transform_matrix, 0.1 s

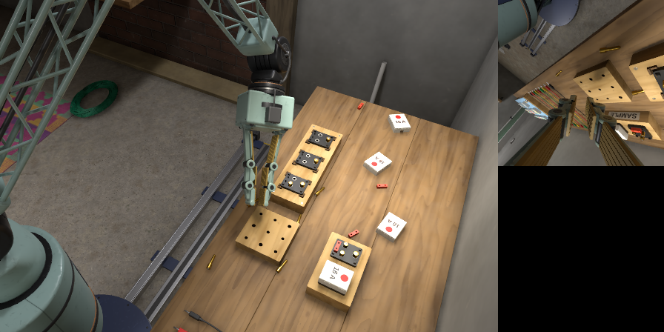R 438 -428 116, -72 -30 -63, 60 -72 -34, 21. Base. Camera -80 -690 886, 58 32 -75, 48 -88 0
matrix: 0.349 0.599 -0.721 0.438 0.623 -0.723 -0.299 -0.428 -0.700 -0.345 -0.625 0.116; gripper: 0.021
base: 0.000 0.000 0.000

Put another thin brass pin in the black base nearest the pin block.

matrix: 0.565 0.508 -0.650 0.402 0.615 -0.784 -0.078 -0.423 -0.550 -0.356 -0.756 0.115
